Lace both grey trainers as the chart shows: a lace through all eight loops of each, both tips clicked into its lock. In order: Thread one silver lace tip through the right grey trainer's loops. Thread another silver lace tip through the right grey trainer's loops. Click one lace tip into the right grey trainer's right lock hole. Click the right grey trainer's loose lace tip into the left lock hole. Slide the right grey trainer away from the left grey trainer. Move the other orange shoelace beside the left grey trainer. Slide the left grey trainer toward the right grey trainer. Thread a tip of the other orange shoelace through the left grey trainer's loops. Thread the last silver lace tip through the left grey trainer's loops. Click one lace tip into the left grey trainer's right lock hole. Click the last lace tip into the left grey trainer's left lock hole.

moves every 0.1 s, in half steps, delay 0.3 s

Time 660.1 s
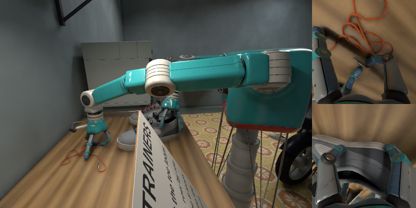C517 R511576407481591464589501455108t500440623i563500623m500561624r438500623e546511492 L436589392497600501401497512014t500514611i597500608m500487611r406500611e503515369

Rt500503500m500496500 Lr497500496
Ri499500500m500496500 Lr497500496
Rt500502500m500496500 Lm500498502r497500495
Rt500502500m500496500 Lr496500495
Rm500496500 Lr496500494
Rt500502500m500496500 Lr496500494
Rt500497500m500496500 Lr495500495
Rm500496500 Lm500498503r498500498
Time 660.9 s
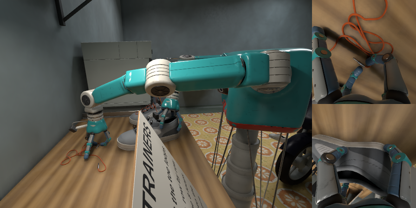C517 R511576407481591464589501455096t500444623i563500623m500553623r437500623e546511492 L436589392497600500401497512014t500514611i597500608m500487611r406500610e503515369

Rm500496500 Lr499500499
Rm500500499 Lm500497503
Rt500512501i481500502m500484499r518500502
Rt500526499i462500499m500466493r538500499
Rt500535494i446500490m500454483r552500490
Ri447500490m500455483
Rr548500490
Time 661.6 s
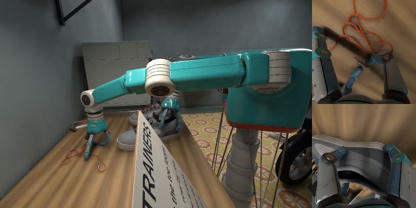C517 R511576407481591464589501455089t500445624i561500623m500547623r441500624e546511492 L436589392497600500401497512014t500514611i597500608m500487611r406500610e503515369

Lm500496503
Lt500501500
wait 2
L503500499t500500499r497500497
L503498497t500499500
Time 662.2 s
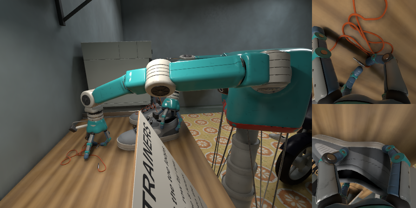C517 R511576407480591464589502455086t500446623i560500623m500546623r443500624e546511492 L436589392497600500401497512014t500514611i597500608m500487611r406500610e503515369

L501500496m500495503
L501504496
hold
hold
